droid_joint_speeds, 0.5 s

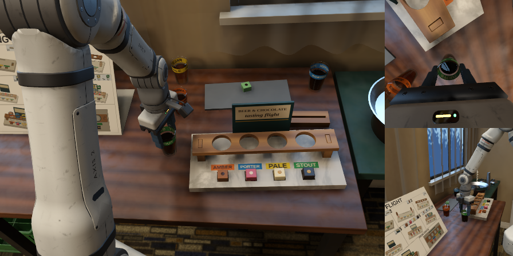R joints -19 26 124 0 30 -71, 463 141 71, 0 0 -100, -100 0 0, 53. Torso joints 464. Base. Camera 31 -256 789, 52 37 -77, 47 -88 -10

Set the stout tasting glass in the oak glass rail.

[0.01, -0.10, -0.01, 0.00, 0.11, 0.01, 0.60, 0.000, 0.000, 0.000, 0.000]
